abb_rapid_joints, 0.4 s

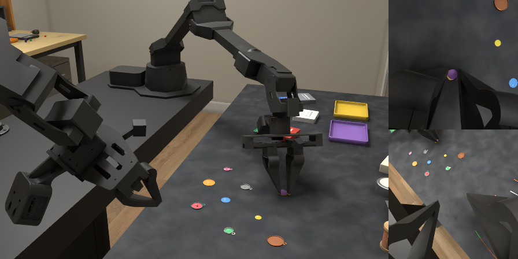R joints 20 -13 135 38 35 116, 355 -287 142, 31 49 -82, 84 -55 0, 45. L joints 44 56 47 9 57 155, 504 5 16, 15 -33 -93, -91 -42 0, 15. Camera 577 -705 430, -31 87 -39, 94 34 -1
T_ROB_R: MoveAbsJ [19.9,-13.0,134.8,37.9,34.8,115.8], vmax, fine, tool0;
T_ROB_R: g_MoveTo 45.4;
T_ROB_L: MoveAbsJ [43.9,56.3,47.4,9.3,56.8,155.1], vmax, fine, tool0;
T_ROB_L: g_MoveTo 15.1;

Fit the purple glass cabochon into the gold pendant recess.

T_ROB_L: MoveAbsJ [43.9,56.3,47.3,9.1,57.0,155.1], vmax, fine, tool0;
T_ROB_L: g_MoveTo 30.1;
